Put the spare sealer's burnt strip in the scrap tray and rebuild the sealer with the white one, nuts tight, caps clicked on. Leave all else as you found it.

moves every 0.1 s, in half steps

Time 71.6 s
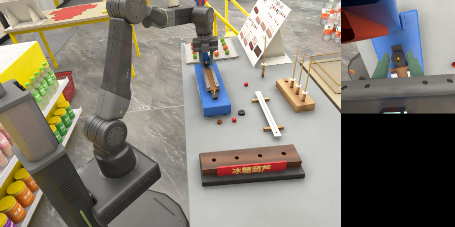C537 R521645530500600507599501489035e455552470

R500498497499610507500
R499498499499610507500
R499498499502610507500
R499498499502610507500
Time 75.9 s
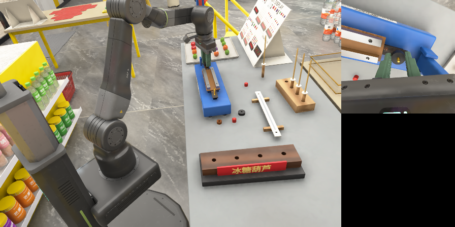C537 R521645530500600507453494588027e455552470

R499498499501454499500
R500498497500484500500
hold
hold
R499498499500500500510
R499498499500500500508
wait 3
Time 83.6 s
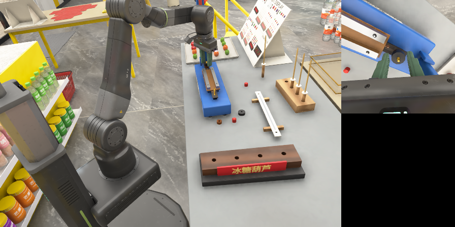C537 R521644530500600507442494581035e455552470

R500500500500506500500
R499498499500532503500
R499498499500564506500
R500498497500588506500
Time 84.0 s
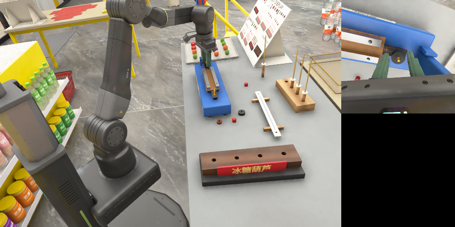C537 R521644530499600507471493596035e455552470

R499500499500602506500
R499498499499610507500
R499498499500610508500
R500500500500610508500
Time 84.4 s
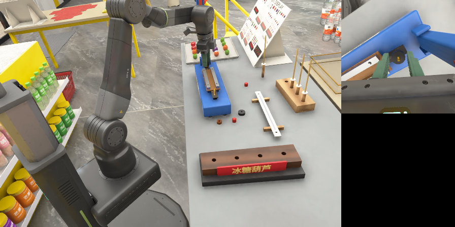C537 R521644530500600507541494591035e455552470

R499500499499610507500
R499500499499610507500
R499498499500612508500
R500498497500612508500
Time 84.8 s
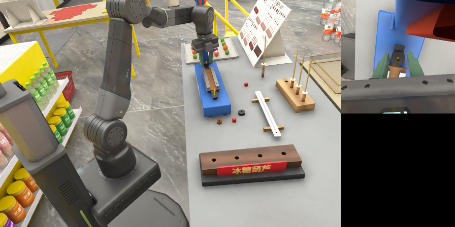C537 R521644530499600507598499520035e455552470

R500498497499610507500
R499500499499610507500
R497500500500610508500
R499498499500610508500
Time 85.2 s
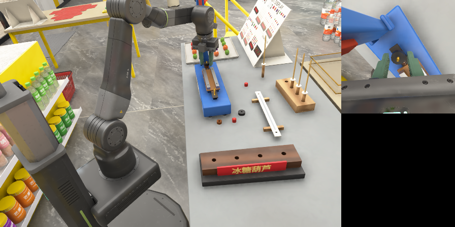C537 R521644530499600507581505442035e455552470

R500498497499610507500
R499498499499610507500
R499500499500610506500
R499500499502612507500
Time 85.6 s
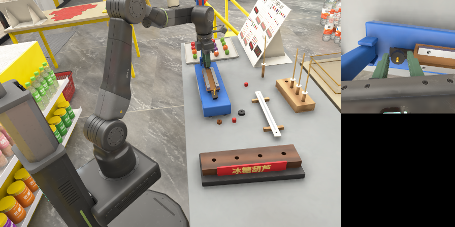C537 R521644530500600507512507401035e455552470

R499498499500608508500
R499498499499596507500
R500500500500580506500
R499500499500546503500
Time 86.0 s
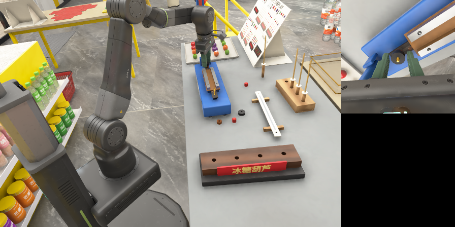C537 R521645530500600507448506415035e455552470

R500498497500516500500
hold
hold
R499498499500498500465
hold
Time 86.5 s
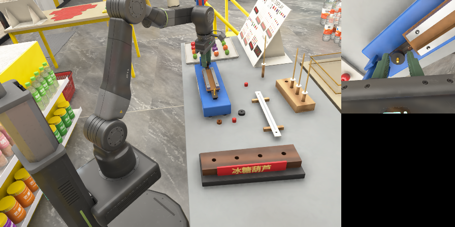C537 R521644530500600507446506416035e455552470

hold
hold
hold
hold
R499500499500496500500
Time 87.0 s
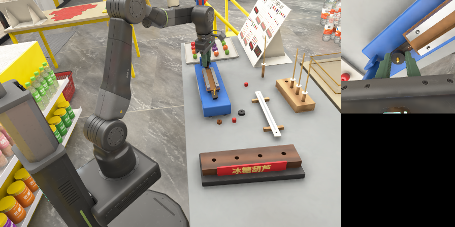C537 R521644530500600507446506416027e455552470

R499500499501468499500
R499500499501436496500
R499500499501412493500
R499500499502396491500
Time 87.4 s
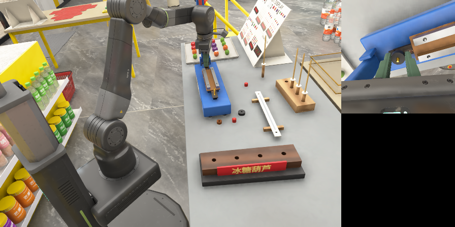C537 R521644530499600506485506401027e455552470

R499500499502390491500
R499500499502390491500
R499500499501390493500
R499500499501390493500
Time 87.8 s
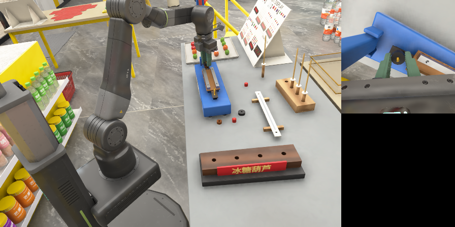C537 R521644530500600507563505422027e455552470

R499500499500390492500
R500500497500388492500
R500498497500388492500
R500498497500390492500
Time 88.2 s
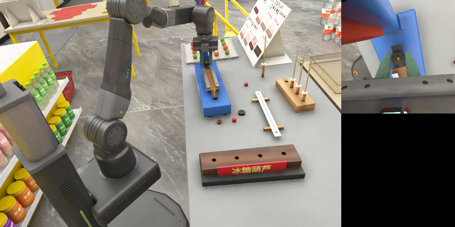C537 R521644530499600507600502495027e455552470

R500498497501390490500
R500498497501390490500
R500498497502390489500
R500498497502388489500
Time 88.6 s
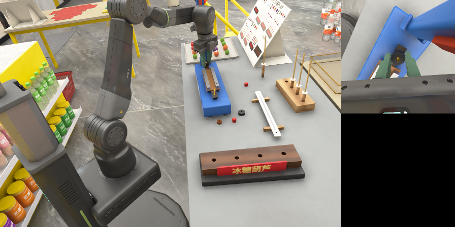C537 R521644530498600506572497570027e455553470

R500498497502388489500
R500498497504390490500
R500498497504390490500
R500496497505392491500
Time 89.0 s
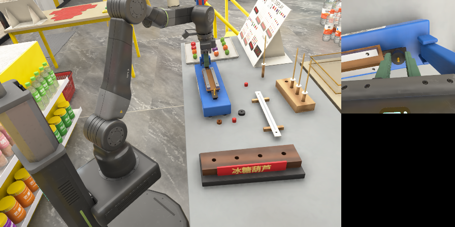C537 R521644530499600505496495600027e455552470

R499496499504402493500
R499494499503420494500
R499494499503454497500
R500494497501484499500
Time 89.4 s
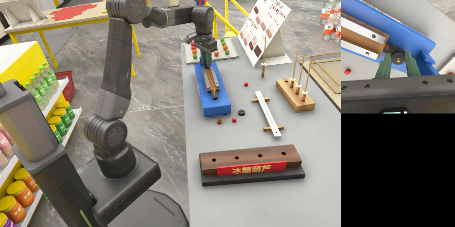C537 R521644530500600507443494582027e455552470

hold
hold
R500494497500500500510
R499494499500500500508
hold
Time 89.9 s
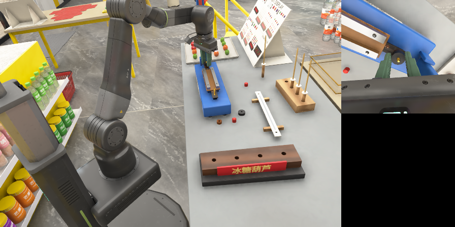C537 R521644530500600506442495581027e455552470

hold
R500500500501518501500
R500502500500548503500
R500500497500578506500
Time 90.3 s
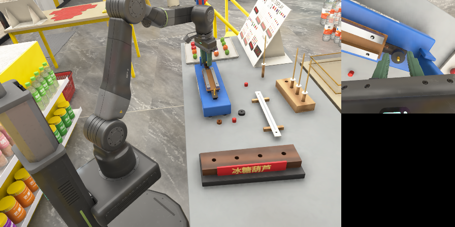C537 R521644530500600507456494590035e455552470

R499498499500598508500
R499498499500606508500
R499500499499610507500
R499500499499610507500
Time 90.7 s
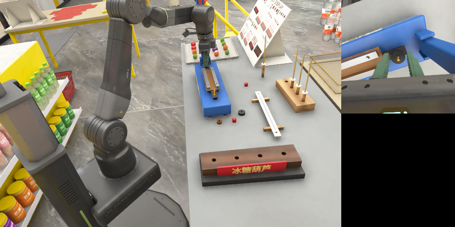C537 R521644530500600507531494595035e455552470

R499500499499610507500
R499500499500610508500
R499498499500610508500
R500498497499612507500
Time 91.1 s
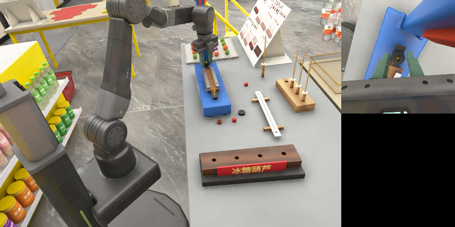C537 R521644530499600507591498541035e455552470

R499498499499612507500
R499500499499610507500
R499500499502610507500
R499498499502610507500
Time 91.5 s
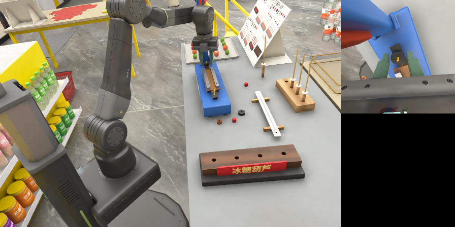C537 R521644530500600507595502469035e455552470

R499498499500610508500
R499500499500610508500
R499500499499610507500
R499498499499610507500
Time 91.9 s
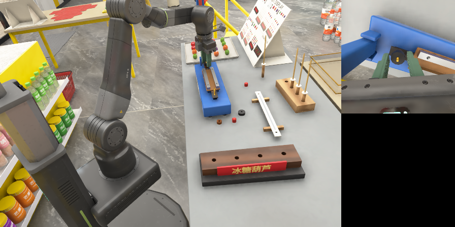C537 R521644530500600507532507405035e455552470

R499498499500612508500
R500498497500604508500
R500498497500590506500
R499500499500562503500
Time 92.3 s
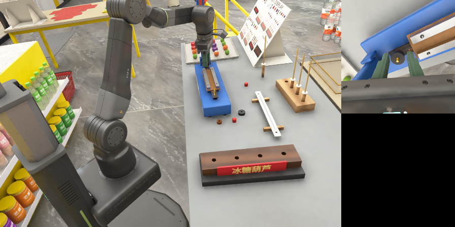C537 R521644530500600507457506410035e455552470

R497498500501528501500
hold
R500498497500500500500
hold
R499500499500500500465
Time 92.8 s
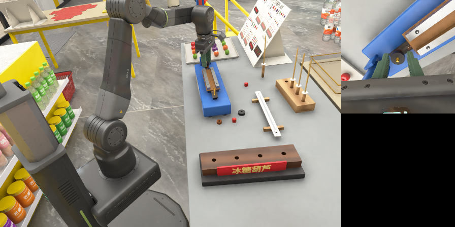C537 R521644530500600507446506416035e455552470

hold
hold
hold
hold
R499498499
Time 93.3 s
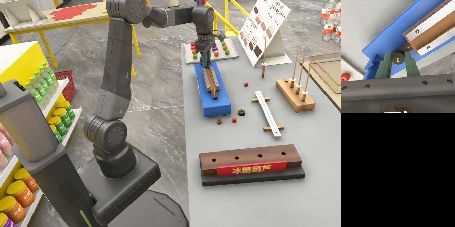C537 R521644530500600507446506416026e455552470

R499498499501482499500
R499498499501452496500
R499498499501424493500
R499498499502402491500
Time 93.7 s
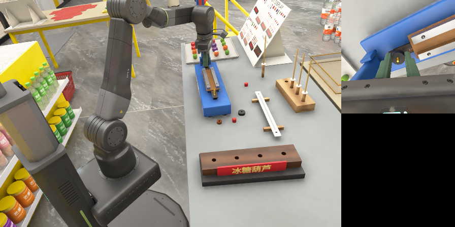C537 R521644530499600506476506403026e455552470

R499498499502392491500
R499498499502388491500
R499498499502388491500
R499498499504390493500
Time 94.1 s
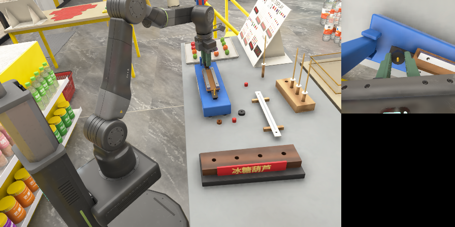C537 R521644530500600506555505417025e455552470

R499498499504390493500
R499498499501390493500
R499498499501390493500
R499498499501388493500
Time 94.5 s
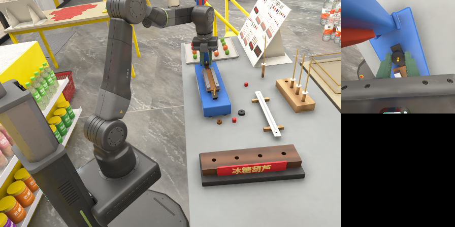C537 R521644530499600507599502484025e455552470

R499498499501388490500
R499498499501390490500
R499498499501390490500
R499498499502390489500
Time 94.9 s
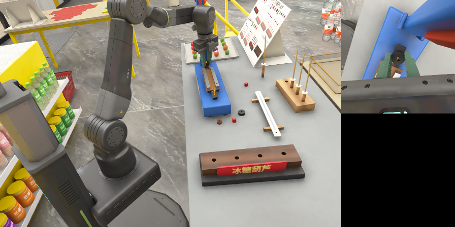C537 R521644530498600506578498562025e456553470

R499498499502388489500
R499498499502388489500
R499496499504390490500
R499496499504390490500
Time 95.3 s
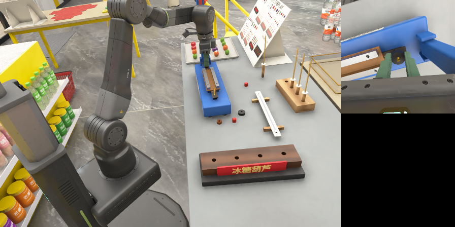C537 R521644530499600505507495600025e455553470

R499496499505396491500
R499494499504410493500
R499494499504436496500
R499494499503470497500
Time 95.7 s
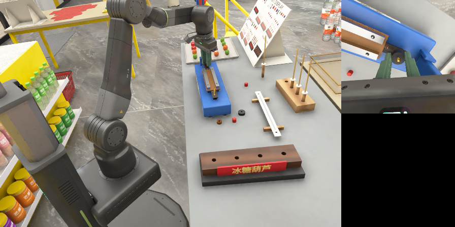C537 R521644530500600506444495583025e455552470

hold
hold
R499494499503500500510
hold
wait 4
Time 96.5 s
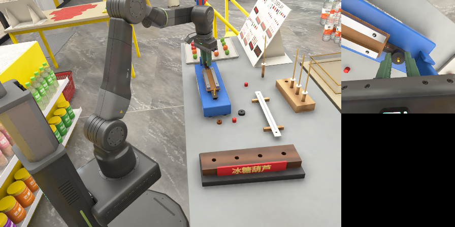C537 R521644530500600506442495581025e455552470

hold
hold
R499500499501506501500
R499500499500532503500
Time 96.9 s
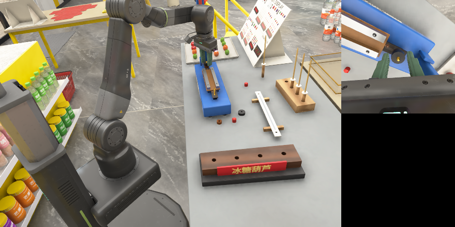C537 R521644530500600507443494582035e455552470

R500500497499564504500
R499500499500588506500
R499500499502602507500
R499498499500608508500
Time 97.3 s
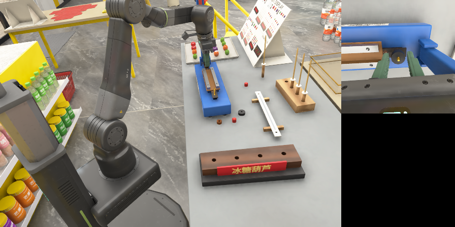C537 R521644530500600507500493600035e455552469

R499498499499610507500
R499500499499612507500
R499500499500612508500
R500498497500610508500
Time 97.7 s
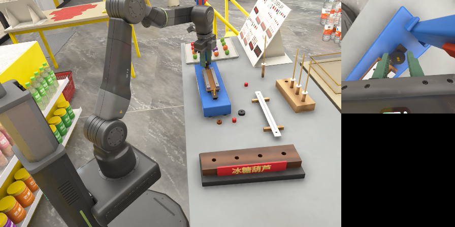C537 R521644530500600507575495566035e455552470

R499498499499610507500
R499498499499610507500
R499500499500610508500
R499500499500610508500
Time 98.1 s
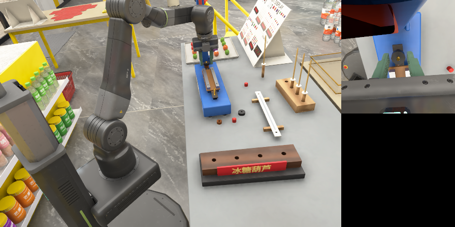C537 R521644530500600507599501490035e455552470

R499500499500610508500
R500498500499610507500
R500498497499612507500
R499498499502612507500
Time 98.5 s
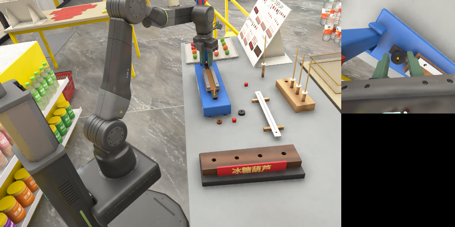C537 R521644530500600506559505420035e455552470

R499498499502610507500
R499500499500610508500
R499500499499608507500
R499498499499596507500
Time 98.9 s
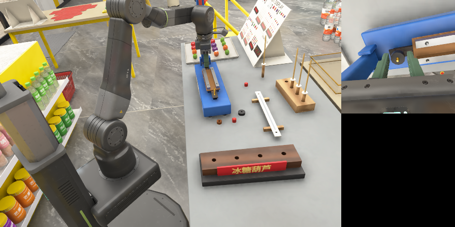C537 R521644530500600507481507402035e455552470

R499498499500578506500
R500500497500546503500
R499498499500516500500
hold
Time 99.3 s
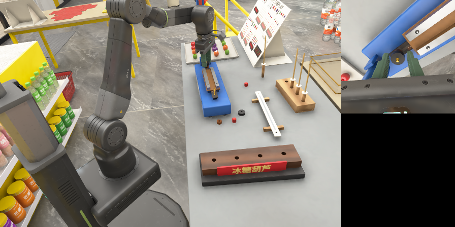C537 R521644530500600507446506416035e455552470

hold
R500500497500500500465
hold
hold
hold
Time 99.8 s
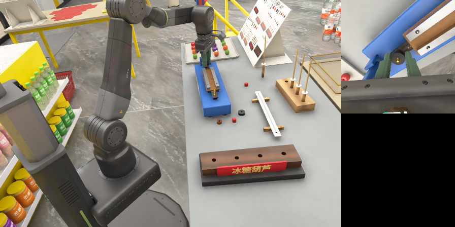C537 R521644530500600507446505416027e455552470

R499498499
hold
R499498499500494500500
R499498499501468499500
R499498499501436496500
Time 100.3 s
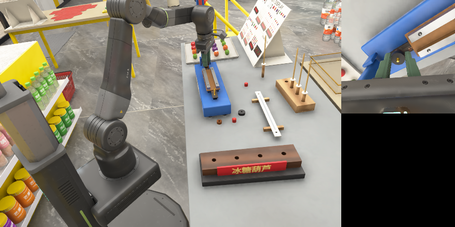C537 R521644530499600506461506408027e455552470

R499498499501412493500
R499498499502396491500
R499498499502390491500
R499498499502390491500
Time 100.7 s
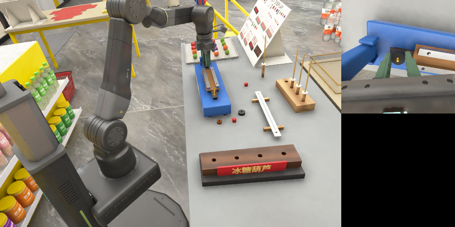C537 R521644530500600506536506407027e455552470

R497498497501390493500
R497498497501390493500
R497498497501390493500
R498498496500388492500
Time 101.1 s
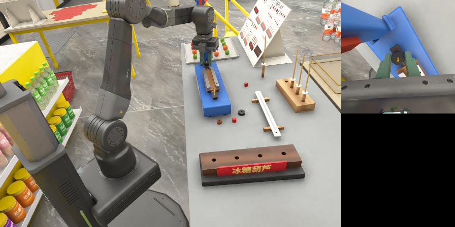C537 R521644530500600508593503464027e455552469

R498498496498388490500
R500498497498390490500
R500498497500390492500
R500498497500390492500
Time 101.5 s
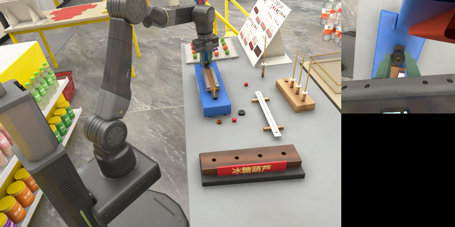C537 R521644530498600507589499545027e455552470

R500498497501390490500
R500498497502388489500
R500498497502388489500
R500498497504390490500
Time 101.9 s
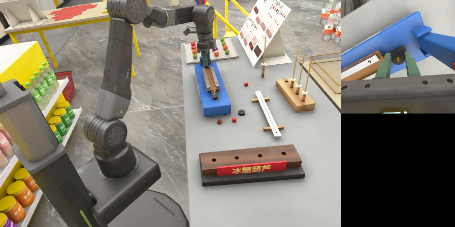C537 R521644530499600505527495596027e455553470

R500498497504390490500
R500496497505392491500
R499494499504402493500
R500496500500420494500
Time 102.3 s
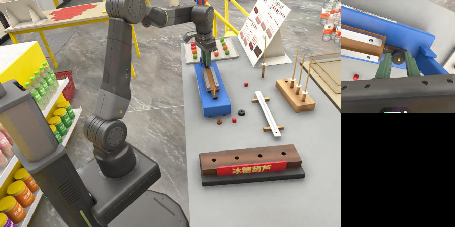C537 R521643530500600507453494588027e455552469

R499496499500454497500
R499498499
R500498497500498500500
hold
R500496500
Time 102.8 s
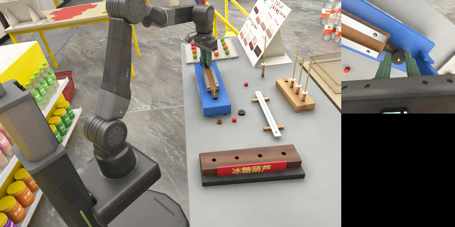C537 R521643530499600507442494581027e455552470

R499486499
R499474499
R499462499
R501458499500502500500
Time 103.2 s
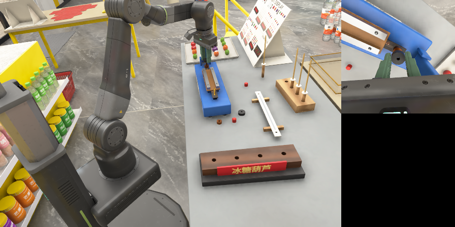C537 R521638530499600507442494581027e454551468

R514468494500510500500
R531486490500526500500
R543506488500554503500
R549520485500580506500
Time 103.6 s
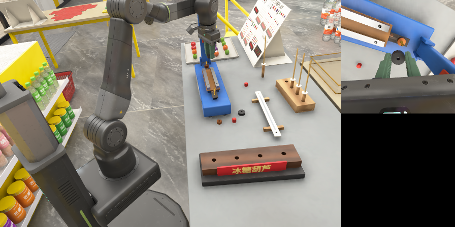C537 R526635529500600507454494589027e457552469

R550528484500594506500
R549532485500600506500
R546538488499602507500
R545542487497602506500
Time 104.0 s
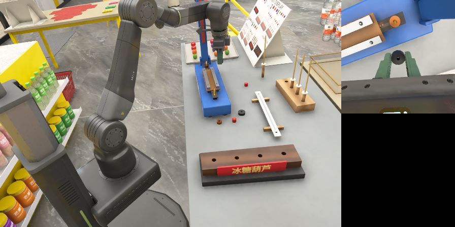C537 R538643525500600507533494594027e465557471

R539544487496602504500
R535548486493602505500
R529552489492602503500
R524554492493596502500
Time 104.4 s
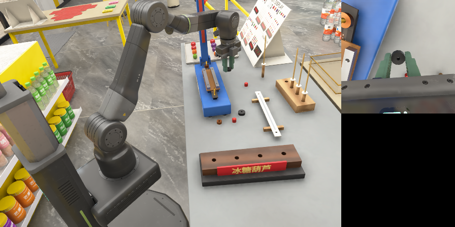C537 R546653523499600502589500545027e472564475

R517552494496578499500
R510548495499554499500
R503536497500528500500
R500522497500510500500
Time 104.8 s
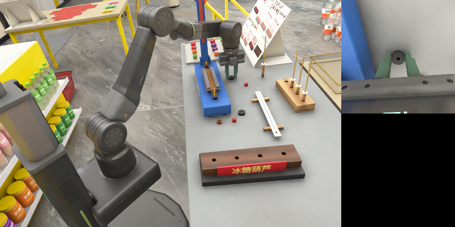C537 R549664522500600500600500504027e476568477

R499510499
hold
hold
R497500500500500500510
hold
